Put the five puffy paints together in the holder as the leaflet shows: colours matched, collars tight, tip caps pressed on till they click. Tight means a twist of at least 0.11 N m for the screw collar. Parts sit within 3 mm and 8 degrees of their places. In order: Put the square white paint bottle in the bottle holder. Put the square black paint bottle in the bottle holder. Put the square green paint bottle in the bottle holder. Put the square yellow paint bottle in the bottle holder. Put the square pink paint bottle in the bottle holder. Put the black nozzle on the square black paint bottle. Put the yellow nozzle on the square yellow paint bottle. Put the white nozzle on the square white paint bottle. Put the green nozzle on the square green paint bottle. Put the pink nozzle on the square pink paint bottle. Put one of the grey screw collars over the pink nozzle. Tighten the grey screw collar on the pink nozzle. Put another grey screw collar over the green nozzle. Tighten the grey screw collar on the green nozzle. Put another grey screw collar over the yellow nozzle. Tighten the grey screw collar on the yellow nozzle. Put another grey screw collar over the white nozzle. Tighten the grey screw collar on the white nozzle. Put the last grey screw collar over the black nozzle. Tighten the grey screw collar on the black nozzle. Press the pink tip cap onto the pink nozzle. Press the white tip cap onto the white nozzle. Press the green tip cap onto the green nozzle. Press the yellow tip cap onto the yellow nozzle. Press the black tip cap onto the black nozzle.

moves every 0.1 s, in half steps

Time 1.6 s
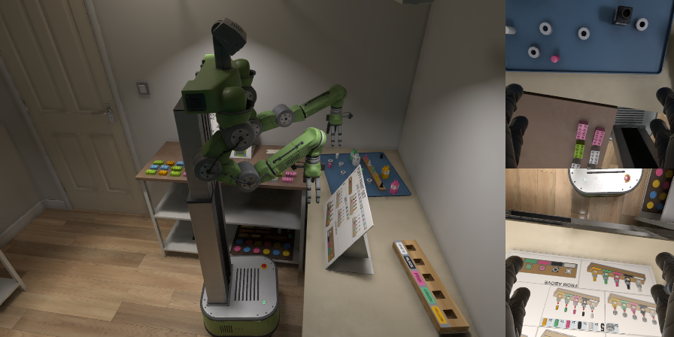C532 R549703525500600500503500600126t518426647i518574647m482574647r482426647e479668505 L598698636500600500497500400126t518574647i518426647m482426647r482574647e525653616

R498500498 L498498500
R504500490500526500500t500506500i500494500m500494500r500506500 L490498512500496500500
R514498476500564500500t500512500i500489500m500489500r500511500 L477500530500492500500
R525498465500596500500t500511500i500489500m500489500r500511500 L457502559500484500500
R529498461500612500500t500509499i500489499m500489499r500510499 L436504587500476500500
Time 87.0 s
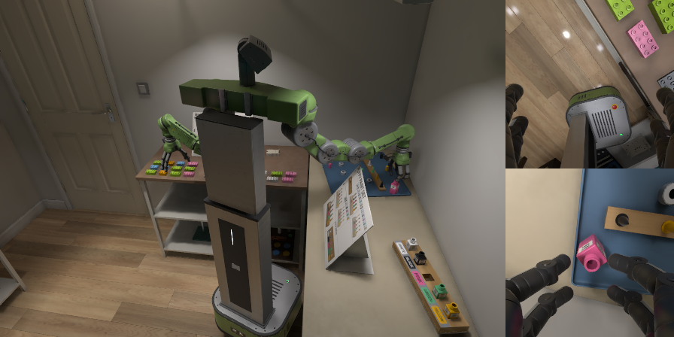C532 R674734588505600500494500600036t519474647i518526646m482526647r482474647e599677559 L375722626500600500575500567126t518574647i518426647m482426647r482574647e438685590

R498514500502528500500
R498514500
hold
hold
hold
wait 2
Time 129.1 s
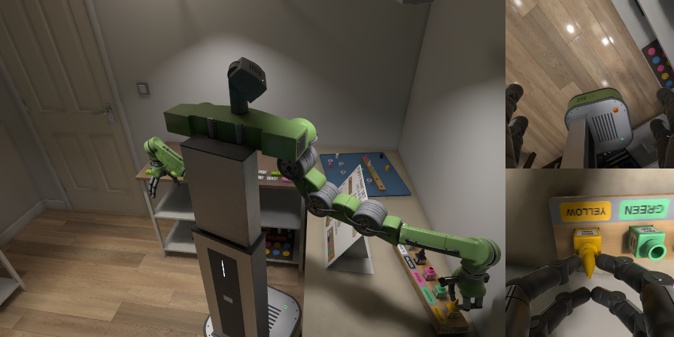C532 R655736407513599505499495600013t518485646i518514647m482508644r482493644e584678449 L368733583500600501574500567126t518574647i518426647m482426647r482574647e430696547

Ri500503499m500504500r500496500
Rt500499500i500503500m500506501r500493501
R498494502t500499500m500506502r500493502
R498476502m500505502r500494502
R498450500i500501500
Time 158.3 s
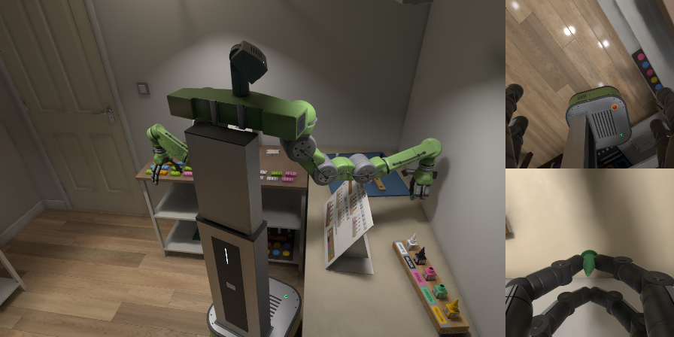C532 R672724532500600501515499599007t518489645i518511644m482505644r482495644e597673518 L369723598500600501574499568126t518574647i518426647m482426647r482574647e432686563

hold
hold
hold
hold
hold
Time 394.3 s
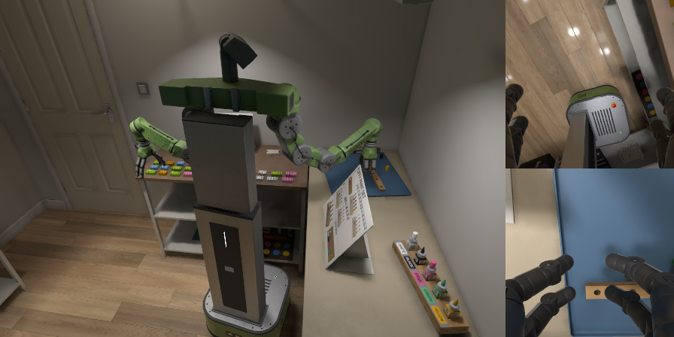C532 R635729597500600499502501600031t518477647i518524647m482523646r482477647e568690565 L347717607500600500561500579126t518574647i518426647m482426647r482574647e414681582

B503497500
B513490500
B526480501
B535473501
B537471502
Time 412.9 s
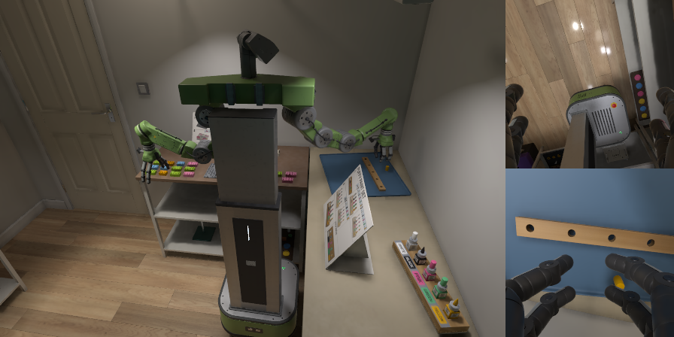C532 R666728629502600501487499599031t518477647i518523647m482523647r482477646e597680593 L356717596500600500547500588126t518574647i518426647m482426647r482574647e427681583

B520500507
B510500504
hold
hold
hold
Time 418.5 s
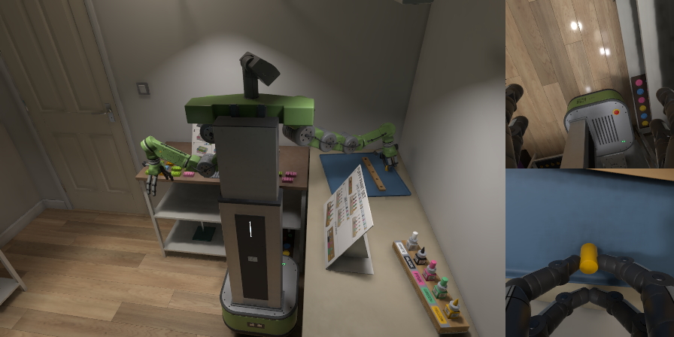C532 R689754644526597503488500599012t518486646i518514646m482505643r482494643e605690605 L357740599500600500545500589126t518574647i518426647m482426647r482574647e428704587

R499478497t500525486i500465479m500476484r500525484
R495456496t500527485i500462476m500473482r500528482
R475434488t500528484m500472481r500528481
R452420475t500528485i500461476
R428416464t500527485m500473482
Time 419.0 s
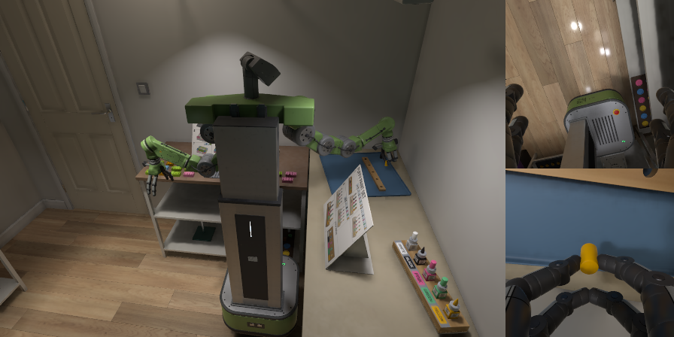C532 R685743642526596503488500599011t518486645i518513646m482504642r482494643e602696603 L357740599500600500545500589126t518574647i518426647m482426647r482574647e428704587

R414416456
R405420453
R405424451
R416434457499502504500
R424442462
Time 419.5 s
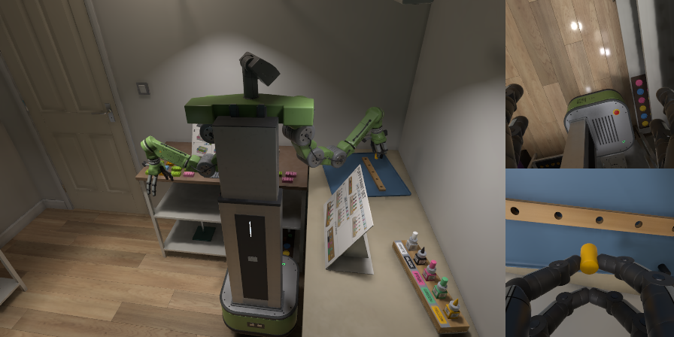C532 R662723631527596504488499599011t518487645i518513646m482504642r482494643e589705597 L357740599500600500545500589126t518574647i518426647m482426647r482574647e428704587

R430446465499502504500
R430446465
R432448465
R446460473
R467474481
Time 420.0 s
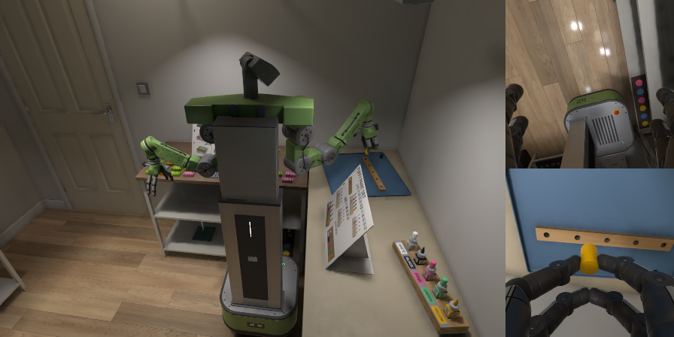C532 R646710623527596504489499599011t518487645i518513646m482504642r482494643e575695589 L356740599500600500545500589126t518574647i518426647m482426647r482574647e428704587

R486490491
hold
hold
hold
hold
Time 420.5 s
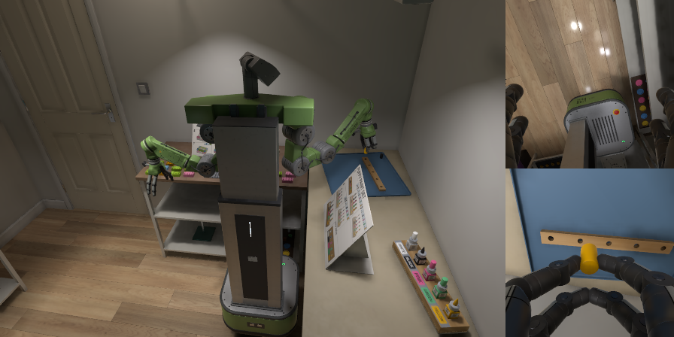C532 R644709622526597503489500599011t518487645i518513646m482504642r482494643e574693588 L357740599500600500545500589126t518574647i518426647m482426647r482574647e428704587

hold
B496500499
B488500497
B477500493
B467500490
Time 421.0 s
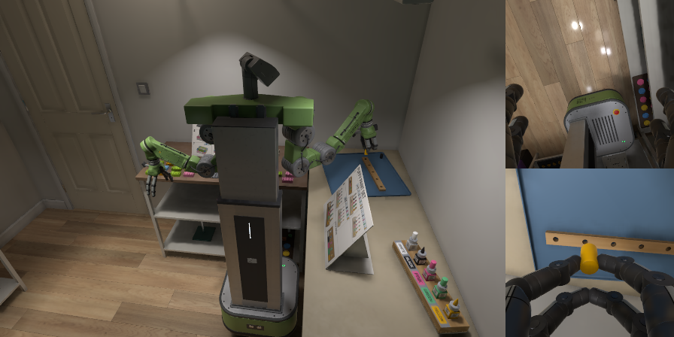C532 R644710617526597502490500600011t518487645i518513646m482504642r482494643e573693583 L356740597500600500546500589126t518574647i518426647m482426647r482574647e427704583

B456500487
B447500485
B440501483
B435501481
B431501479
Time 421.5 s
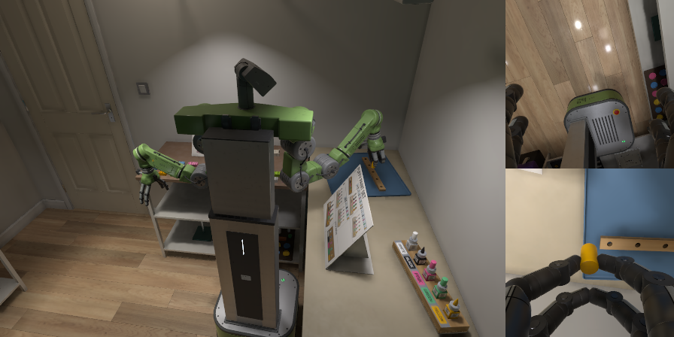C532 R642709580526597501496500600011t518487645i518513646m482504642r482494643e569693552 L353740576500600500551500586126t518574647i518426647m482426647r482574647e424704560

B429501479
B429501479
B431501480
B434501480
B439501482
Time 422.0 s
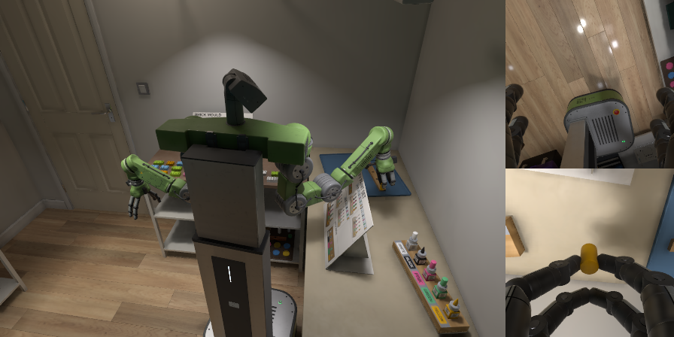C532 R636709534526597500503499600011t518487645i518513646m482504642r482494643e562693511 L348740551500600501557500582126t518574647i518426647m482426647r482574647e417704530

B447500484
B455500487
B465500490
B475500493
B487500496
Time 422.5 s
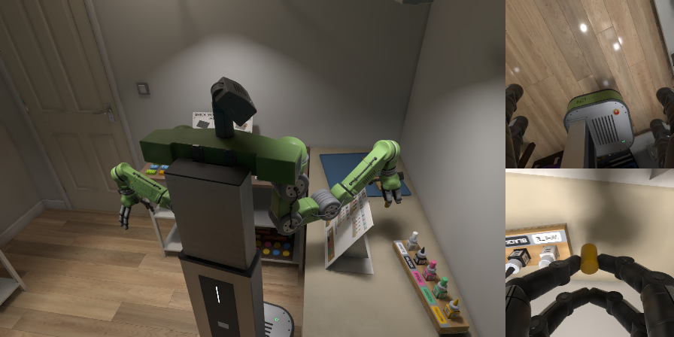C532 R631709505526597499507499600011t518487645i518513646m482504642r482494643e556693486 L344740535500600501561499579126t518574647i518426647m482426647r482574647e412704511

hold
hold
Ri499461475
hold
hold
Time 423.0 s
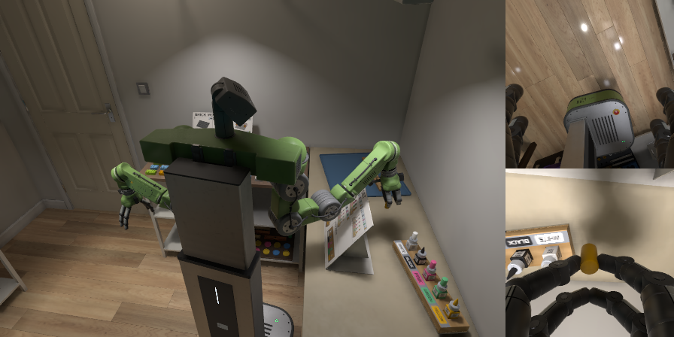C532 R631709506526597498508500600011t518487645i518513646m482504642r482494643e555693485 L344740536500600500561500579126t518574647i518426647m482426647r482574647e412704511

hold
hold
hold
hold
R503490486
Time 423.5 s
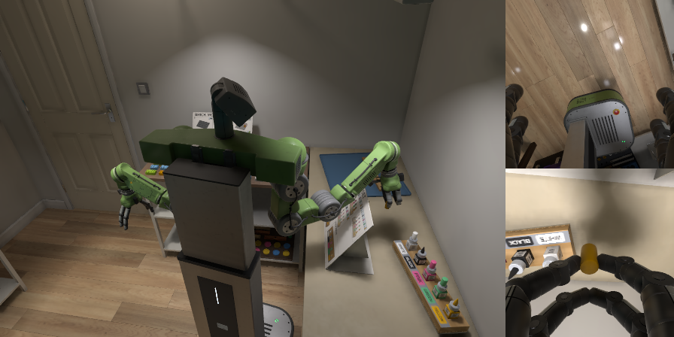C532 R631709505526597498508500600011t518487645i518513646m482504642r482494643e555693485 L344740535500600500561500579126t518574647i518426647m482426647r482574647e412704511

R506480465
R517478430
R525486399
R531490378
R532492370
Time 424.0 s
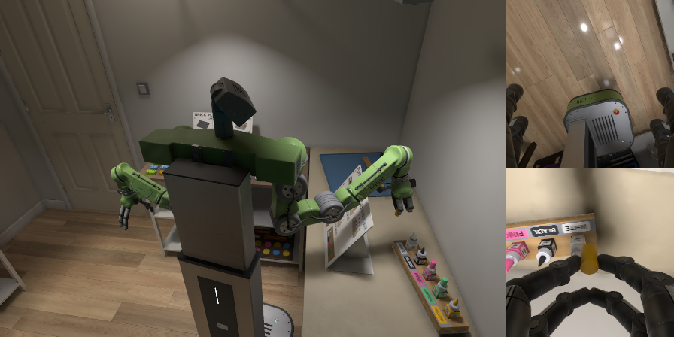C532 R635705486526597499508499600011t518487645i518513646m482504642r482494643e558690478 L344740535500600500561500579126t518574647i518426647m482426647r482574647e412704511

R533494366
R533496366498500498500e522488447
R533494366e524484447
R532494368
R532494368
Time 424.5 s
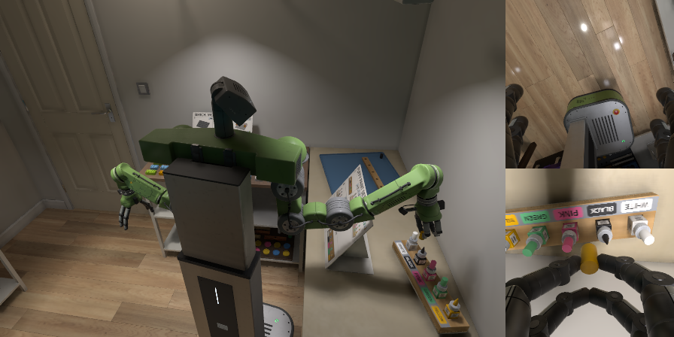C532 R644704452526597499507499600011t518487645i518513646m482504642r482494643e564686464 L344740535500600500561500579126t518574647i518426647m482426647r482574647e412703511

R533496366
R533494366
R532496368499502496500t501527486i499461475
R530498379i499461475
R526504393i499461475
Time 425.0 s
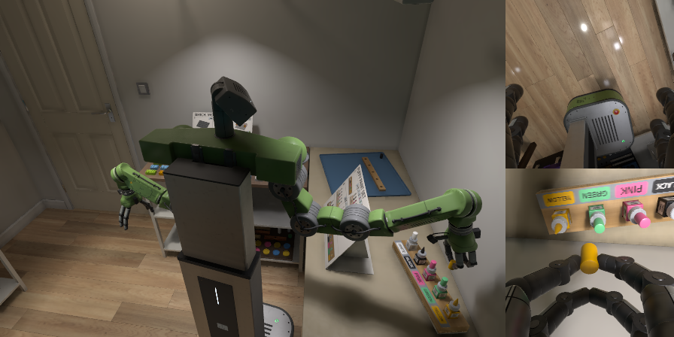C532 R652704418527596499508499600011t519487646i518513646m482504642r482494643e574681446 L344740535500600501561500579126t518574647i518426647m482426647r482574647e412703511

R518518424i499461475
R510536455
R505562483
R502578498
R499572504
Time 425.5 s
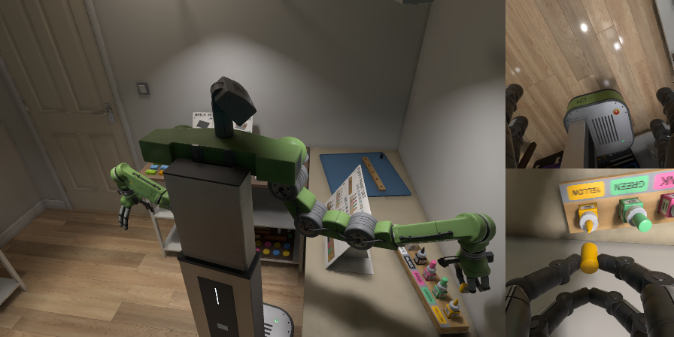C532 R655716406527596499508499600011t519487646i518513646m482504642r482494643e575686441 L344740535500600501561500579126t518574647i518426647m482426647r482574647e412704511

R499548504
R498524502
hold
hold
hold
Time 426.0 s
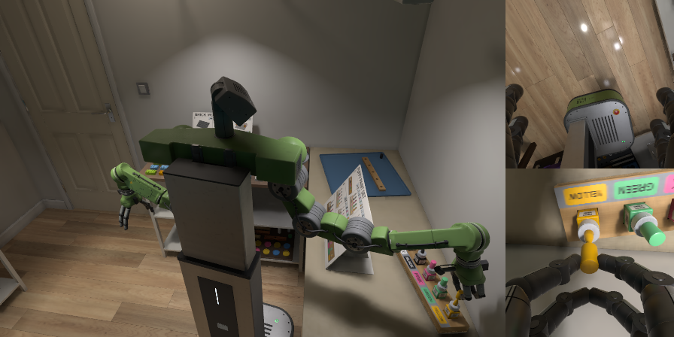C532 R655723406528596498508499600011t519487646i518513646m482504642r482494643e574690441 L344740535500600501561500579126t518574647i518426647m482426647r482574647e412704511

hold
hold
R499498504
hold
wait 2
R496508499498498500500
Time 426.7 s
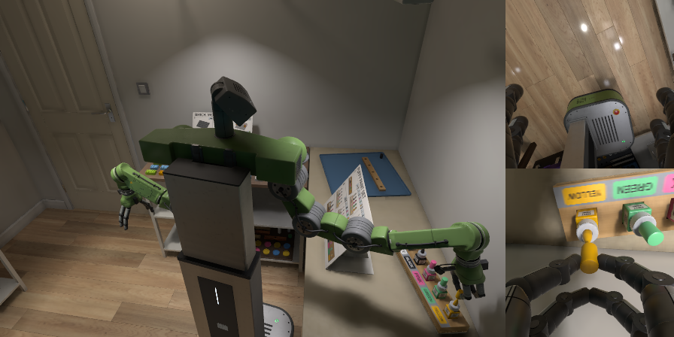C532 R655723407528596498508500600011t519487646i518513646m482504642r482494643e574690442 L344740535500600501561500579126t518574647i518426647m482426647r482574647e412704511

R496518499498498502500
R496526499498500502500
R498526500
R498522500
R498518502
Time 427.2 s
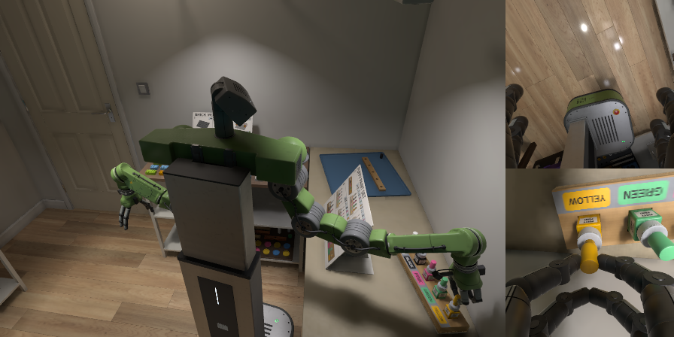C532 R654729406527596497508501600011t519487646i518513646m482504642r482494643e573693442 L344740535500600501561500579126t518574647i518426647m482426647r482574647e412704511

R498512502
R498512502
R498512502
R498516502
R498520500
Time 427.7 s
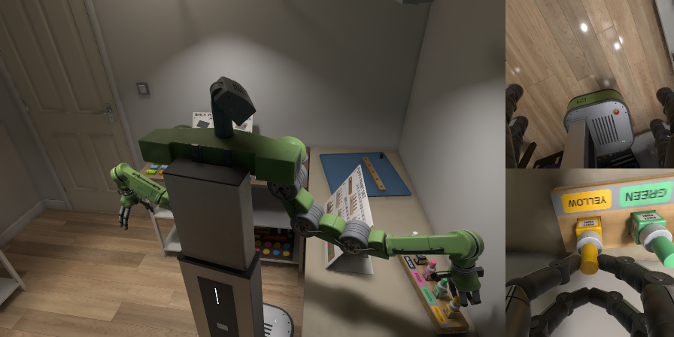C532 R654731406527596497508501600011t519487646i518513646m482504642r482494643e573695443 L344740535500600500561500579126t518574647i518426647m482426647r482574647e412703511

R500524500
Re491498504
Rt499521490i501469484m500479487r500522487
R498514502t500507497i500489496m500492496r500508496
R498506502t500499500i500500501m500501500r500499500
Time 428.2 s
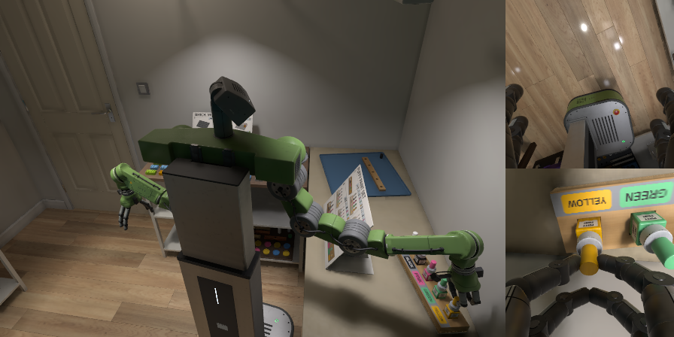C532 R654731406527596497508501600013t518486646i518514646m482505642r482494643e573694443 L344740535500600500561500579126t518574647i518426647m482426647r482574647e412704511

R500498500t501499500i500501500
R500492500t501499500i500501500m500501500r500499500
Rt500498500i500502500m500502500r500499500
R498494502t500495500i500504500m500507501r500494501
R498494502t499495500i500505500m500510502r500491502
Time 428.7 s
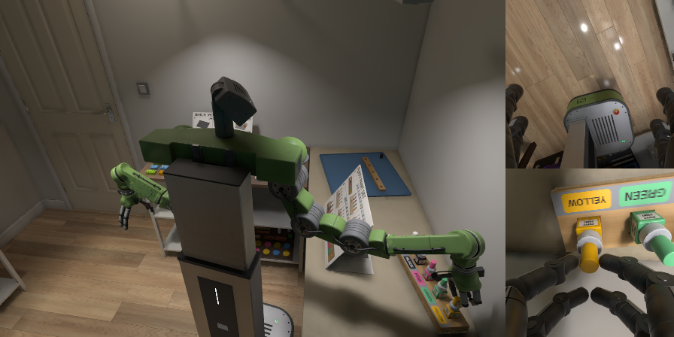C532 R654730406527596497508501600021t519481646i518518646m482510643r482489644e573694443 L344740535500600501561500579126t518574647i518426647m482426647r482574647e412704511

Rt500497500i500504500m500511503r500490502
Rr500492502
Rm500505502
R500486500m500503501r500497501
R498462500
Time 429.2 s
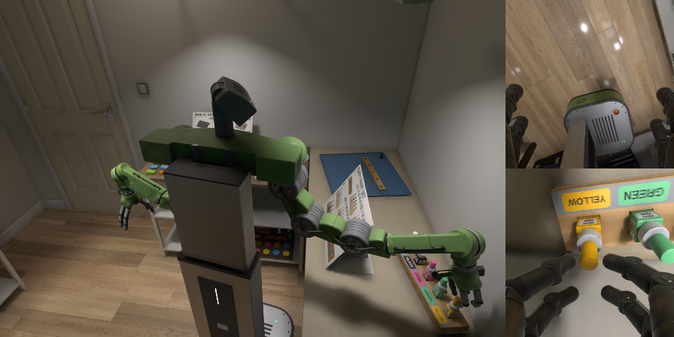C532 R655729406527596497508501600026t519479646i518521646m482520646r482480646e573693443 L344740535500600501561500579126t518574647i518426647m482426647r482574647e412703511

R498428500
R498396502
R499386506m500501500
R498400512
R501430539t499497500i500503500m500503500r500497500
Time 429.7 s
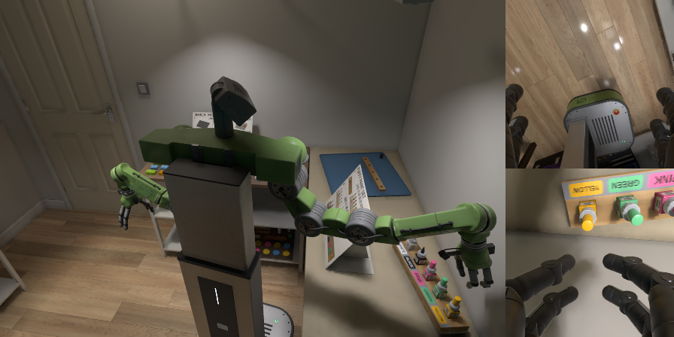C532 R654705408527596497508501600026t519479646i518521646m482521646r482480646e576681441 L344740535500600501561500579126t518574647i518426647m482426647r482574647e412704511

R506456578500498500500
R510480614500496502500i500502500
R510494634498492502500
R511504642496488501500
R510508644496486499500
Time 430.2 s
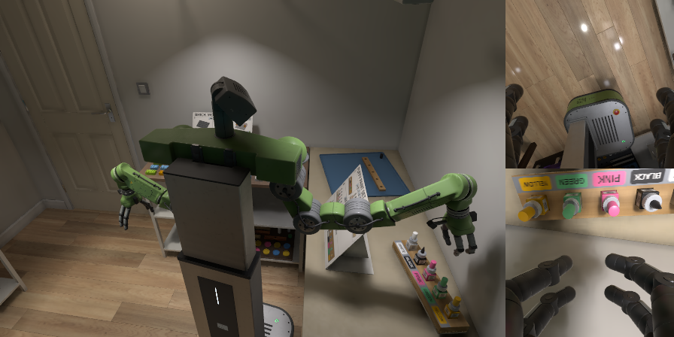C532 R658702439527596496501504600032t518476646i518523646m482523646r482477646e577681455 L344740535500600500561500579126t518574647i518426647m482426647r482574647e412704511

R511508642498486502500
R511508642498486502500
R511508642498486502500
R511508642498486500500
R511506642498486500500
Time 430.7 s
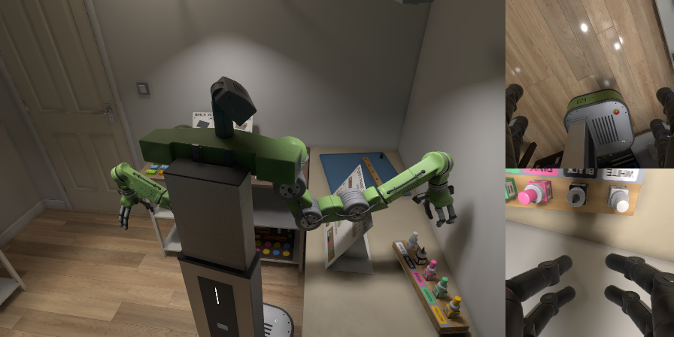C532 R661704475527596496489507599032t518476646i518523646m482523646r482477646e578683473 L344740535500600500561500579126t518574647i518426647m482426647r482574647e412704511

R509508642498486500500
R509508642496484499500
R511508640496484499500
R511508640498486500500
R511506640498486500500
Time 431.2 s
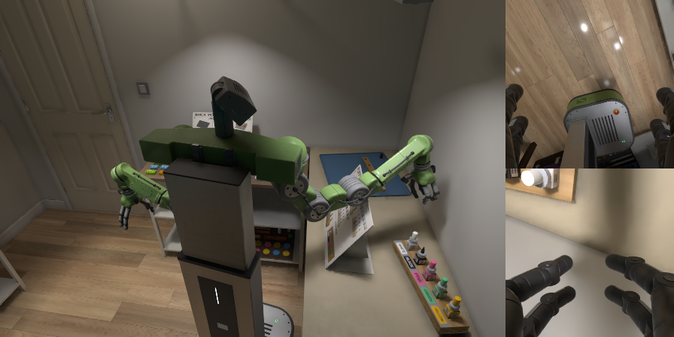C532 R665707512526596496477510597032t518476646i518523646m482523646r482477646e582681491 L344740535500600500561500579126t518574647i518426647m482426647r482574647e412703511

R509508640498486500500
R509508640498488498500
R509514630500492498500
R508522613
R506540580502498498500
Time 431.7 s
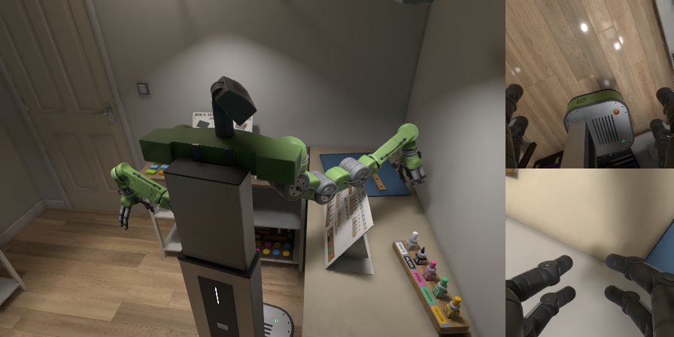C532 R668712545526596496470512595032t518476646i518523646m482523646r482477646e586672509 L344740535500600500561500579126t518574647i518426647m482426647r482574647e412703511

R504560543
R502566513
R500556498
R501536496
R500516498
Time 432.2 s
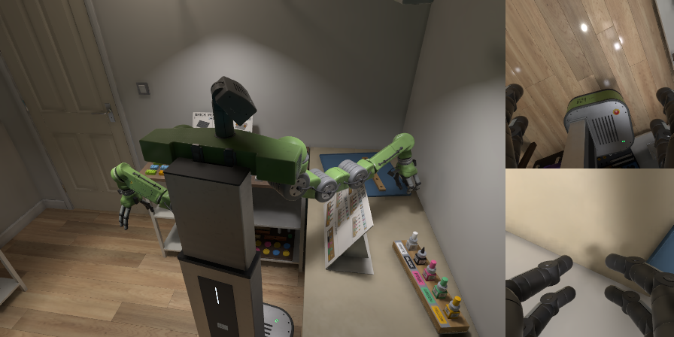C532 R668725549527596497469512594032t518476646i518523646m482523646r482477646e586676512 L344740535500600500561500579126t518574647i518426647m482426647r482574647e412703511

R498502498
hold
hold
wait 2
R499498496
Re497488495
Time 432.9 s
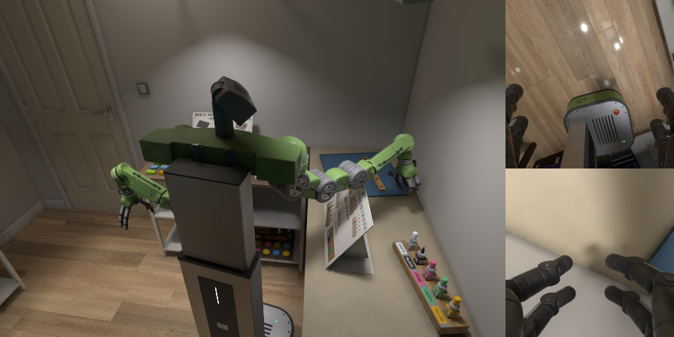C532 R668725548527596497469512594032t518476646i518523646m482523646r482477646e586677512 L344740535500600500561500579126t518574647i518426647m482426647r482574647e412703511

R499498496
hold
hold
hold
B504500501
B511500503
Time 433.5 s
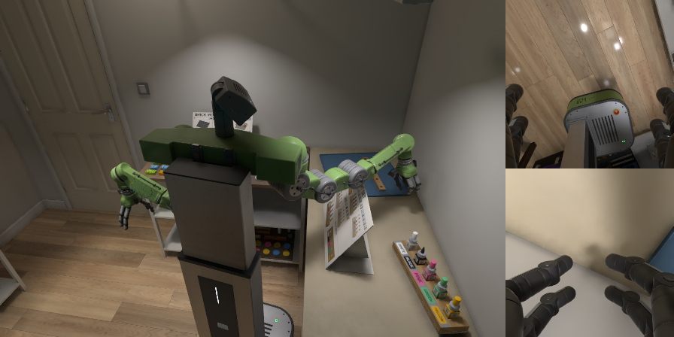C532 R669725549527596497469511594032t518476646i518523646m482523646r482477646e586676512 L344740535500600501561500579126t518574647i518426647m482426647r482574647e412704511

B520500505
B528500508
B536501510
B543501512
B549501513
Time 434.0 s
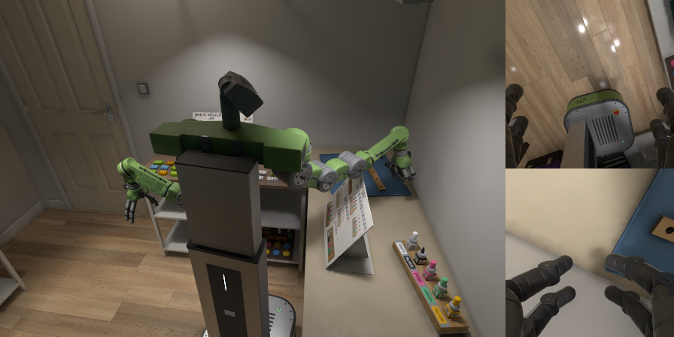C532 R671725572527596498466511593032t518476646i518523646m482523646r482477646e589676530 L348740548500600501558500581126t518574647i518426647m482426647r482574647e415704524

B554500515
B557501516
B560501517
B562501517
R496496499 B563501517
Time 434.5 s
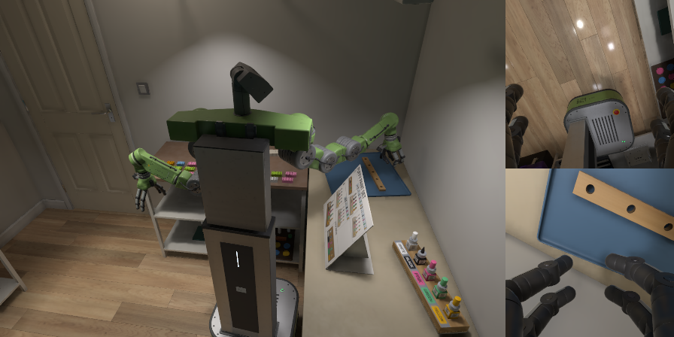C532 R675725613527596499461512591032t518476646i518523646m482523646r482477646e595676565 L353740570500600500553500585126t518574647i518426647m482426647r482574647e422704549

B561501517
B559501516
B556501516
B552501514
B546501513
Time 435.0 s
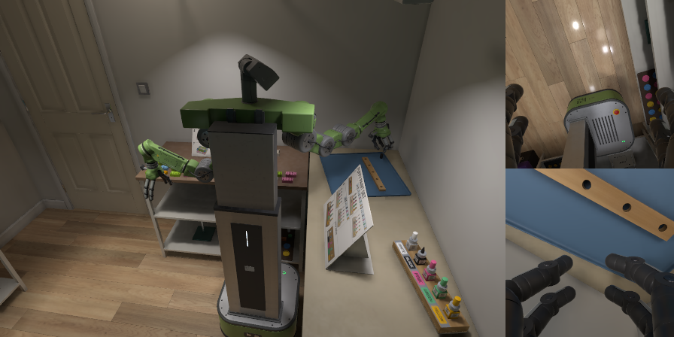C532 R676725652527596501456512589032t518476646i518523646m482523646r482477646e599676600 L357740591500600500549500587126t518574647i518426647m482426647r482574647e427703574

B540501511
B533501509
B526500507
B517500505
B508500503
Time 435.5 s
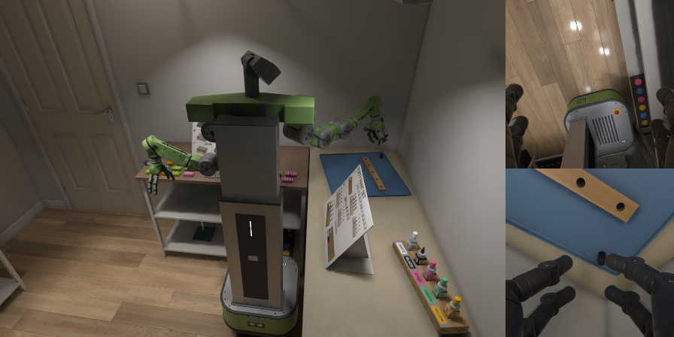C532 R675725671527596501453512588032t518476646i518523646m482523646r482477646e600676619 L358740601500600500546500589126t518574647i518426647m482426647r482574647e429703588

hold
hold
hold
hold
hold
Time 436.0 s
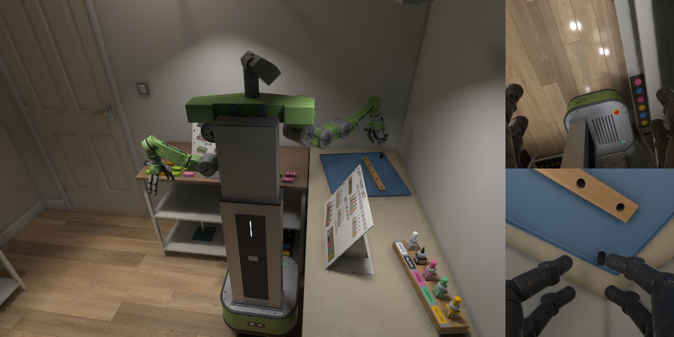C532 R675725670527596502453512588032t518476646i518523646m482523646r482477646e600676620 L358740601500600500546500589126t518574647i518426647m482426647r482574647e429703588

hold
hold
hold
R509510505504500495500
R524528515511498489500
